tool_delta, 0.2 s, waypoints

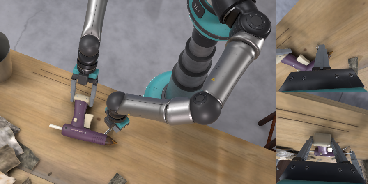R -104 1383 595, -12 87 -48, 97 0 -25, 59. L 22 1368 486, 1 100 0, 63 0 -78, 0. Camera 1405, 6 91 42, 100 -7 0

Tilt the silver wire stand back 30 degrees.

R500500500500500500490 L500502478500500501501
